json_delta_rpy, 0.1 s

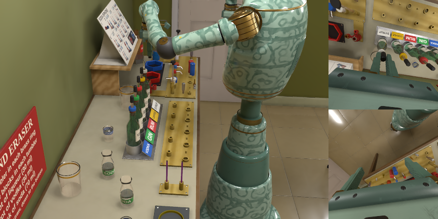R 255 -417 293, -1 0 -100, -1 100 0, 110. L 495 112 307, -1 0 -100, -31 95 0, 15. Base. Camera -300 1708 1011, 36 -79 -50, -91 -41 1

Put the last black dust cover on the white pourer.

{"left": {"position": {"x": 9.9, "y": 3.4, "z": 0.6}, "rotation": {"roll": 0.3, "pitch": -0.1, "yaw": 0.3}, "grip": 0.08}}
